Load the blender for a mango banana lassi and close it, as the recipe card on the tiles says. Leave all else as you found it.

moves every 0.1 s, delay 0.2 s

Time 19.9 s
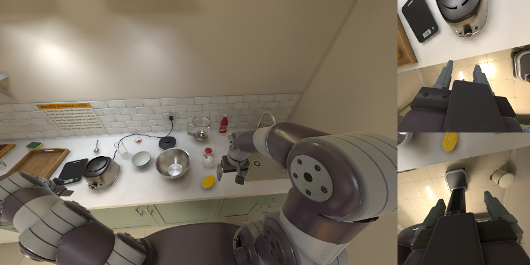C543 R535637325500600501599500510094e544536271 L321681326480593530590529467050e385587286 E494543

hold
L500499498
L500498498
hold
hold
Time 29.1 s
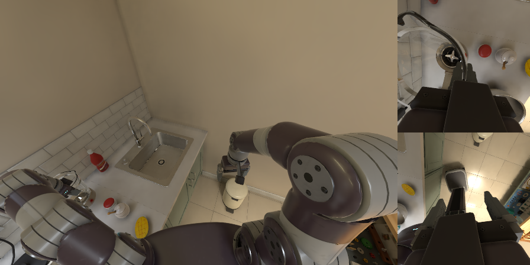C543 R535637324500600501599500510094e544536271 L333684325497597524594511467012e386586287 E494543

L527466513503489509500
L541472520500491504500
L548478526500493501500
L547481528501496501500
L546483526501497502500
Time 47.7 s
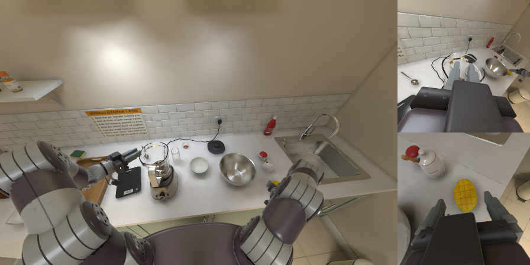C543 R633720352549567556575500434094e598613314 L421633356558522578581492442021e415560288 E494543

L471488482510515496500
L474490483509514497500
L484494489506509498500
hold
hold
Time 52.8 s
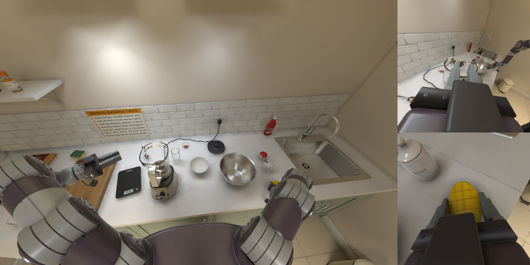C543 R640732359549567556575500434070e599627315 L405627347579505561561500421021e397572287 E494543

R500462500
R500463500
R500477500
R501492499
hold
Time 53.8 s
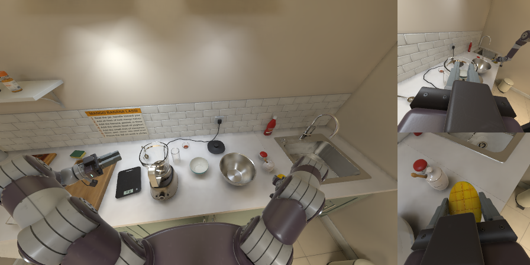C543 R638707360548563561581495441070e598604313 L405627346579505561561500421021e397572287 E494543

R460466511502485491500
R456470513503486493500
R453473513503486493500
R451475512502486493500
R450477511502486494500
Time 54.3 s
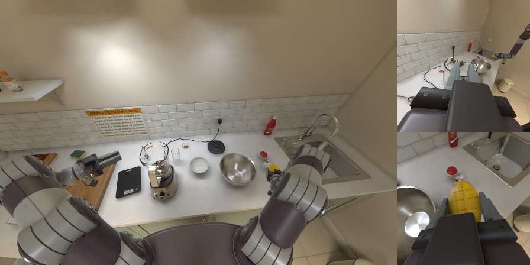C543 R617689366539553575592483464070e589591316 L405627347579505561561500421021e397572287 E494543

R450478510503487495500
R449478509503487495500
R448479509503486494500
R448479509503486494500
R448480508503487494500
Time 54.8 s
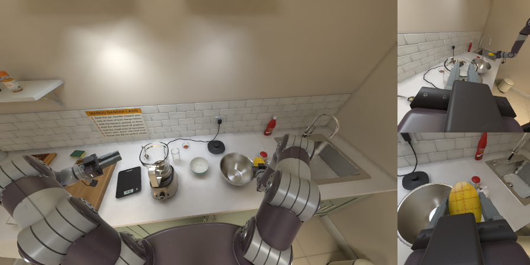C543 R593679372527548584595475484070e577584319 L405627347579505561561500421021e397572287 E494543

R448480507503487494500e468488508 Le500501500
R448479507503487495500
R448479507503486495500
R448480505504486495500
R447480504504486495500
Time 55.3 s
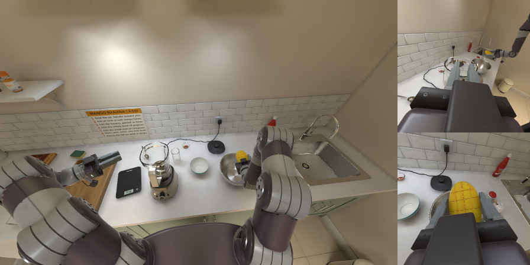C543 R564668376511541590593464505070e560577323 L405628346579505561561500421021e398572287 E494543

R447480504504486495500
R448480504504487495500
R448480503504487495500
R448480502505487495500
R449480501505487495500
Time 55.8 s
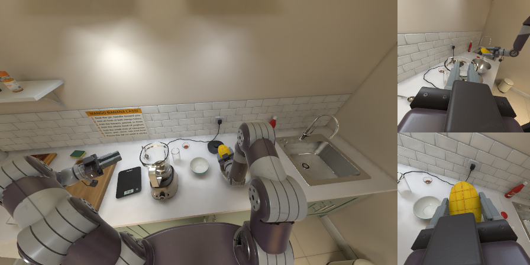C543 R535658379492535593586454524070e542570320 L406628347579505561561500421021e398572287 E494543

R448481500505487495500
R448481499505487495500
R448480499505487495500
R449481498505487495500
R449482497505488495500
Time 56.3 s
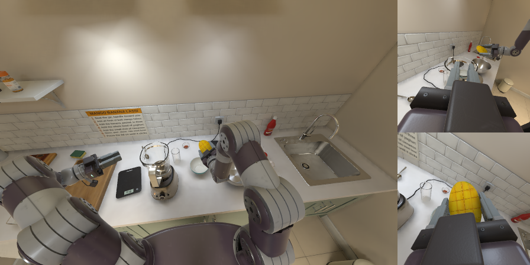C543 R506648380474528592573443538070e528565314 L406628347579505561561500421021e398572287 E494543

R449481496504488495500
R448482495504488495500
R448483495505488496500
R448484495506488496500
R448484494505488495500
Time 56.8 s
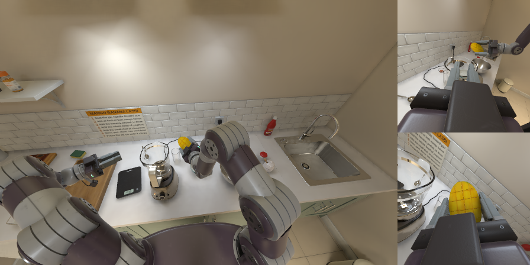C543 R477639378457524587557433547070e517561307 L406628347579505561561500421021e398572287 E494543

R448485493505488495500
R448485492506488495500
R448486492506488494500
R452488492506489494500
R472494495509492493500
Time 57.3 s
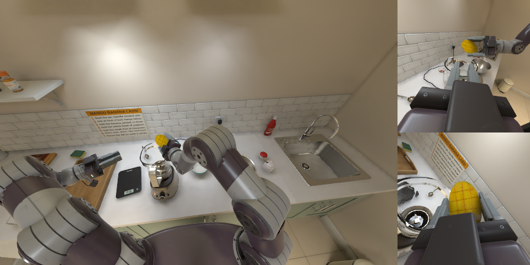C543 R448631375441521578540423550070e509561303 L406628347579505561561500421021e398572287 E494543

R493498499514495491500
R503500500516497490500
R504501500516497490500
R503501500515497490500
R503501500515498490500
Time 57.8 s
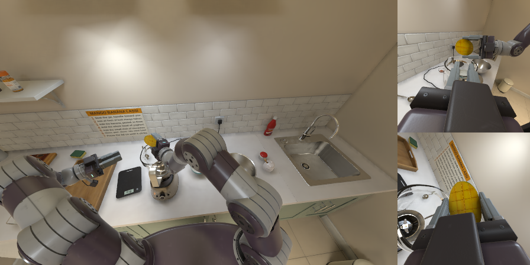C543 R438629374436514575520409535070e504564303 L406628347579505561561500421021e399572287 E494543

R502500500516498490500
R502498499516498490500
R503498499515499490500
R503498499514500490500
R503498499514500489500
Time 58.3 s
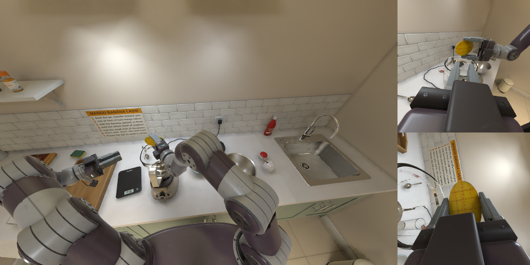C543 R438630374435504575498400504070e502569305 L406628347579505561561500421021e399572287 E494543

R502499498514499488500
R502499498514499487500
R502500498513500487500
R501500498512500487500
R501500497512500487500
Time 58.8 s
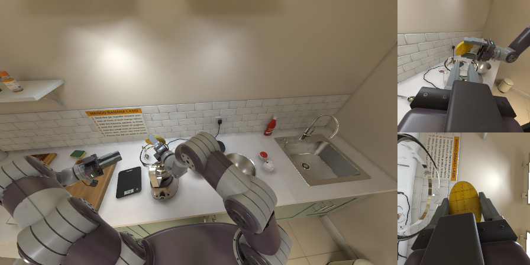C543 R439630374435500576475406478070e501571306 L406628347579505561561500421021e398572287 E494543

R501501497512500486500
R501502497512500486500
R501502497512500487500
R501502497512500486500
R500502497513500486500
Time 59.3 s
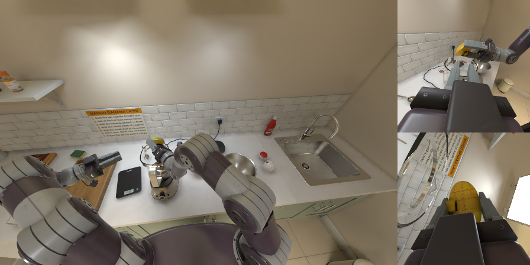C543 R438631373435500576452423458070e500572306 L406628347579505561561500421021e398572287 E494543

R500503497513499486500
R500503497512499487500
R500502497511500488500
R500500497507500492500
R501499498
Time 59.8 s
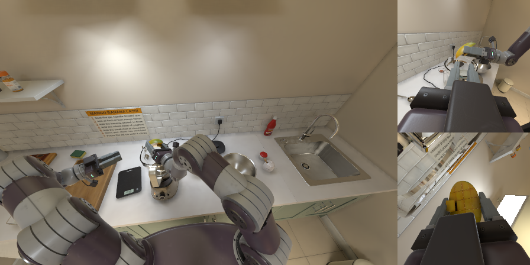C543 R438633373434500576435450443070e499573306 L406628347579505561561500421021e398572287 E494543

hold
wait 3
R502498498
R503498498
hold
hold
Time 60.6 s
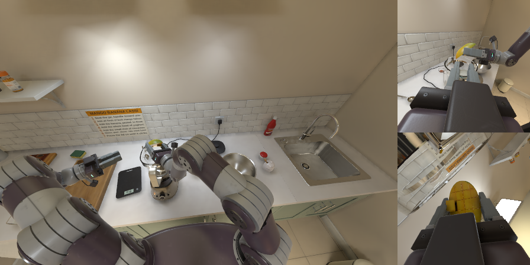C543 R438634372434500575434453442070e499573306 L406628347579505561561500421021e398572287 E494543

hold
R501499499500500500494
hold
R501499499500500500494
R502499498500500500504
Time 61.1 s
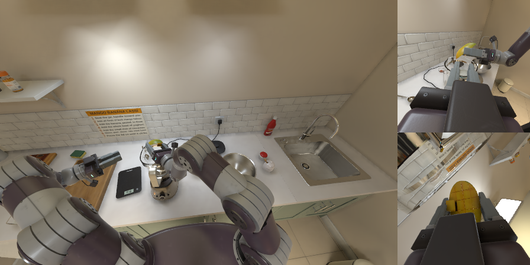C543 R438634372434500575434453442069e499573306 L406628347579505561561500421021e398572287 E494543

R502498498
hold
hold
hold
R501499499501500500504
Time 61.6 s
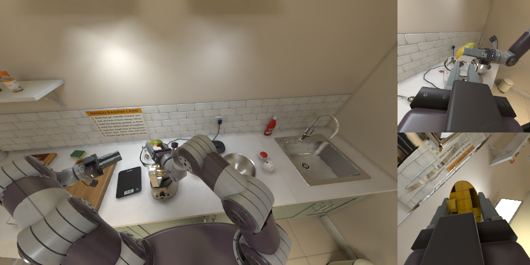C543 R438633372434500575434453442068e499573306 L406628347579505561561500421021e398572287 E494543

hold
hold
hold
hold
hold
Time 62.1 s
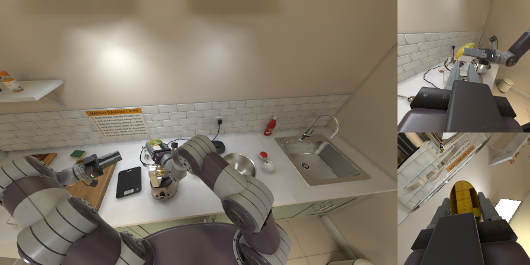C543 R438634372434500575433453442067e499573306 L406628347579505561561500421021e398572287 E494543

hold
hold
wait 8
R502499499500500500492
hold
hold
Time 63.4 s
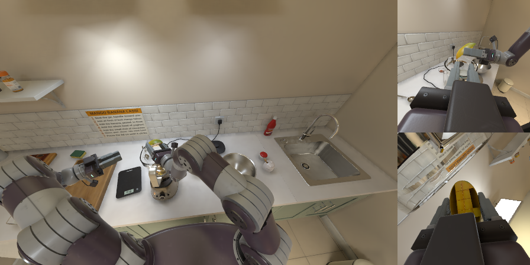C543 R438634372434500575433453442067e499573306 L406628347579505561561500421021e398572287 E494543

hold
hold
hold
hold
hold
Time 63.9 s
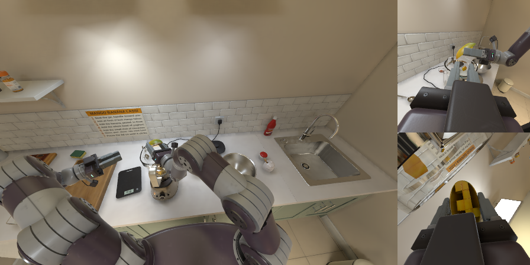C543 R438634372434500575433453442066e499573306 L406628347579505561561500421021e398572287 E494543

hold
hold
R501495500495500506500 L505500501495500495497
R500492501491500511500 L508500503489500490500
R499492502490500512500 L508500503487499488497
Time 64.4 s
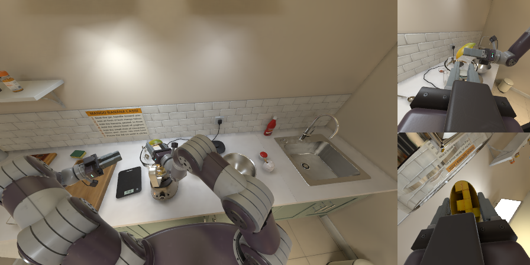C543 R438633373434500575435449443066e500573306 L406628347579504561561495421020e399573288 E494543

R500492502490500512500 L508500503487499488497
R500492502490499512500 L508500504487500487500
R500493502490499512500 L508500504487500488500
R500494502490500512500 L508500504487499488500
R500495501490500511500 L508500503487499488497
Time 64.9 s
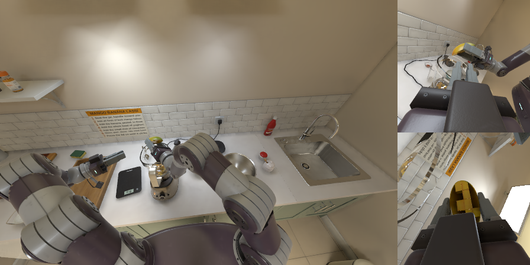C543 R437630374434500575449428454065e501571306 L410629349579501561557465426015e399573290 E494543

R500496500490499511500 L508500503487500488500
R500497500489499512500 L508500503487500488500
R501498501489499512500 L508500504487499488500
R501498501490500512500 L508501504487499488500
R500498500490500512500 L508501504487500488500
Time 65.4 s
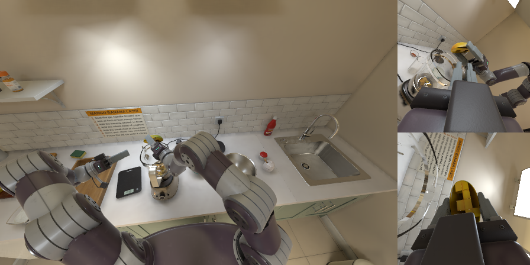C543 R436628375432500574469409472065e502570306 L414629352579498562545433441012e400574293 E494543

R500498500490499511500 L508500504488500488497
R501498500494499506500 L508500503487499488500
L508500503487499488500
L508500504487500488500
L507500504487500488500
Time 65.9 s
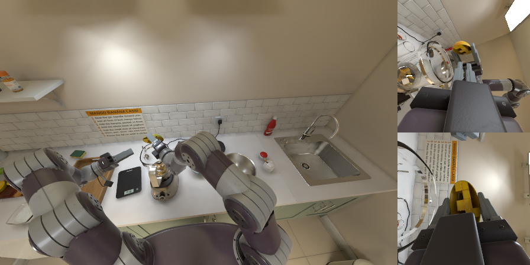C543 R435628376432500573483403485066e502570307 L417630355577495563526412461008e401574295 E494543

R501499498500500501500 L507500504487499488500
L508501503487499488503
L508500503488499488503
L508500504488500488492
R502498499 L508500504487500488500
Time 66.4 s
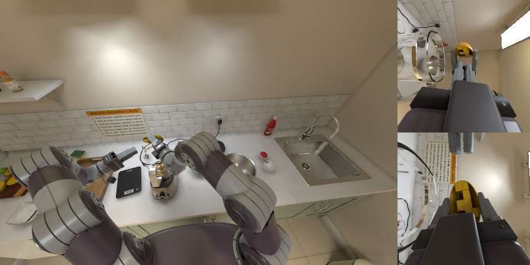C543 R435628376432500573484402485066e502571307 L421631358575493565504401485008e403575297 E494543

L508500504487499488500
L509500505489499490500
L510500506492500492500
L511500507495500495500
L512500509497500498500
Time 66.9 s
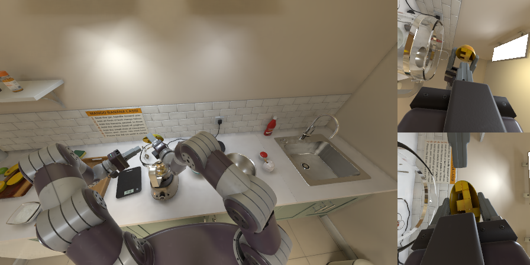C543 R435628376432500573484402485066e502570307 L425632362574492567483402506000e405575300 E494543

L514499510499500499500
L514499509
L509500505
hold
hold
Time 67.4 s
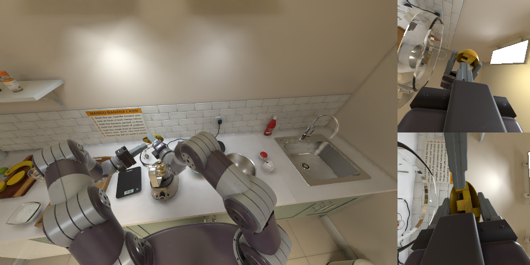C543 R435628376432500573484402485066e502570307 L430632367573491567481402509000e408575303 E494543

hold
hold
hold
L503498499
L505498499
hold
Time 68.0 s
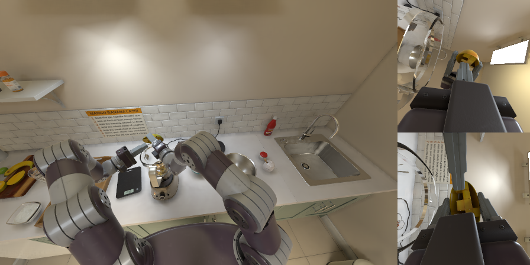C543 R435628376432500573484402485066e502570307 L430632367573491568481402509000e408575304 E494543

hold
hold
L502499500
L504499501499500500500
L506500502
L506500502
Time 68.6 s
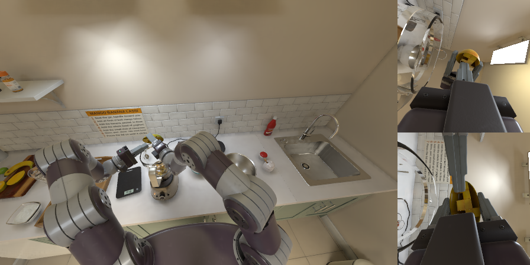C543 R435628376432500573484402485066e502570307 L431632367573492568481402509000e409575304 E494543

L506499502499499500500
L506499502
L506500502
L505500502
L505500502499500501500
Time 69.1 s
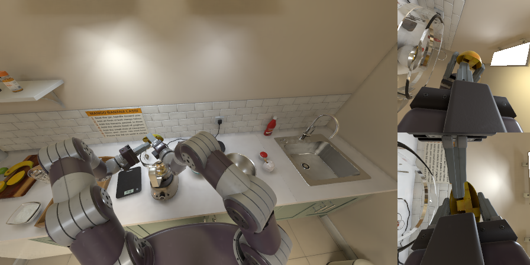C543 R435628376432500573484402485066e502570307 L434632369573493568480403511000e411575305 E494543

L505499503
L505498503
L504499503
L502499504
L502498504
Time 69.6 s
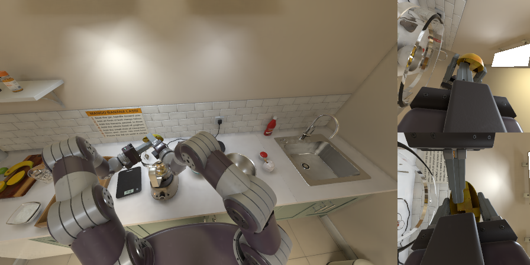C543 R435628376432500573484402485066e502570307 L436633371573494568481402511000e412575306 E494543

L502497503
L501496502
L501494501
R502499498500500500500 L502499499
hold
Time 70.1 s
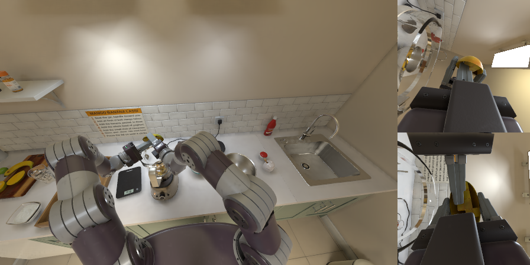C543 R435627376432500573484402485066e502570307 L436632373573494568481403512000e413575307 E494543

hold
hold
hold
hold
L502498500
L502497501
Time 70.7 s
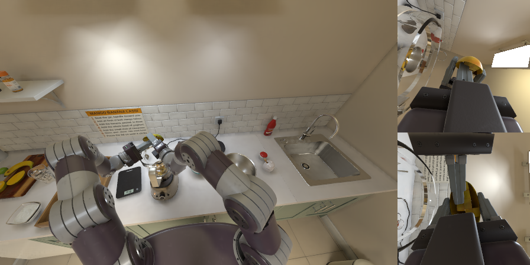C543 R436628376432500574484402485065e502570307 L436632373573494568481402511000e413575307 E494543

L501495500
L501494500
L501494500
L501494500
R502499499500500500500 L502499499
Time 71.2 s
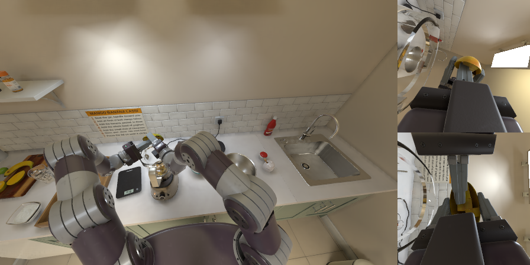C543 R435627376432499574484402485065e502570307 L436631373573494568481402512000e413574307 E494543

hold
hold
hold
hold
hold
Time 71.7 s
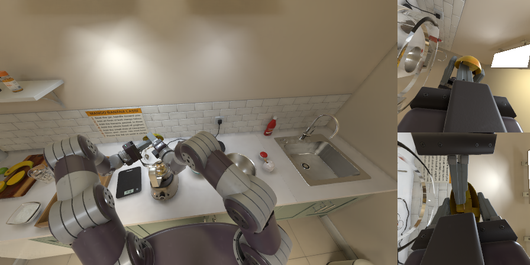C543 R436627377432499574484402485065e502570307 L436631374573494568481402511000e413574307 E494543

hold
L501498499499497500500
L502498500499493499500
L503498500499491499500
L503497499498491499500
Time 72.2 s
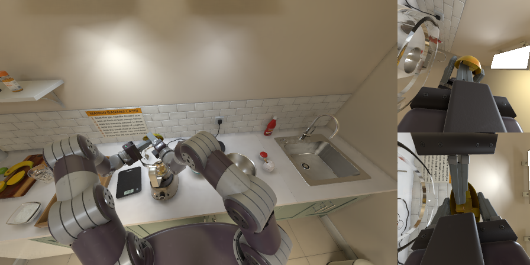C543 R436627377432499574484402485065e502570307 L436631374570494571480403512000e414573306 E494543

L502497499498492499500
L502498499498492499500
L502498499499491499500
L502498499499491499500
L502498499498492498500
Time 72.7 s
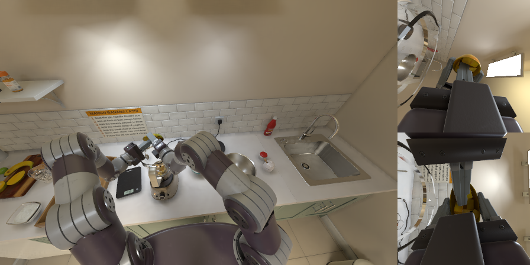C543 R436627377432499574484402485065e502570307 L436630374557495582476404511000e417569305 E494543

L502499498498492499500
L502498498499491499500
L502498498499491499500
L502498499498491499500
L502498499498491499500
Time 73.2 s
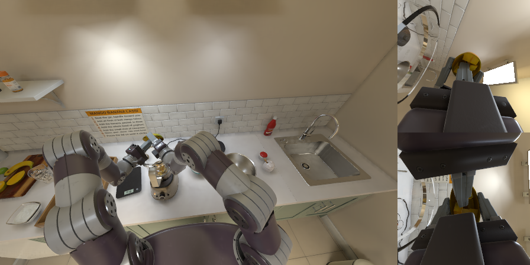C543 R436627377432499574484402485065e502570307 L436629374543496590472404509000e422566303 E494543

L502498499499491499500
L502498498499492499500
L502498498498492499500
L502498499498491499500
L502498499499491499500
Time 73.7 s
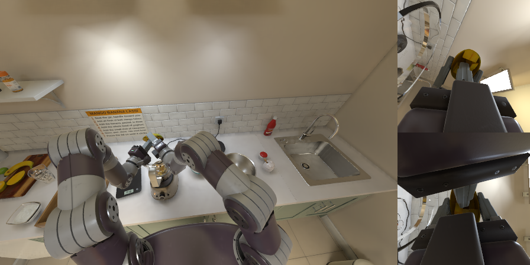C543 R435627377432499574484402485065e501570307 L436629373527499596469405508000e427563303 E494543

L502498498499492499500
L502498498498492499500
L502499498498491499500
R501498498 L502499498498491498500
L502498498498491498500
